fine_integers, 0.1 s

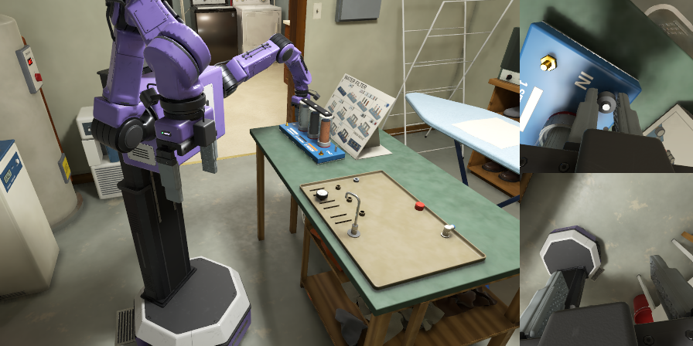R 419 -382 417, 0 0 -100, 0 -100 0, 94. L 192 793 64, 0 0 -100, 34 94 0, 21. Base. Camera 755 -787 736, -39 77 -51, 89 45 -1
41872,-38217,41666,31408,-4,-28,9400,19186,79323,6434,-5432,-30936,39,2079,0,0,0

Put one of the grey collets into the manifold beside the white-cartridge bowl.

41840,-38190,41683,31401,-10,-24,9400,19152,79281,5619,-5452,-30933,101,0,22,-3,-4
